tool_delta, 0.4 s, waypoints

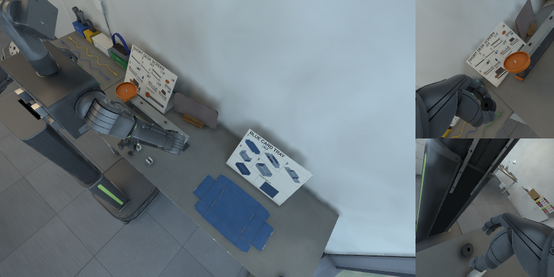R -351 1176 535, 0 100 0, -99 0 13, 56, tips 13 5 104, 20 73 105, 5 74 105, -9 34 56, -18 33 50. L -688 933 947, 0 100 0, -79 -1 -62, 22, tips 12 -20 104, 20 -53 105, 5 -54 105, -8 -36 47, -19 -35 43. Base. Camera 1251, 10 87 47, 99 -12 0

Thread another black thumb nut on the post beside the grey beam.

R500501526500500500490t500506500i500493500m500493500r500500500l501500501 L500500500500500500485t502475492i498512496m500512494r500500500l500500500
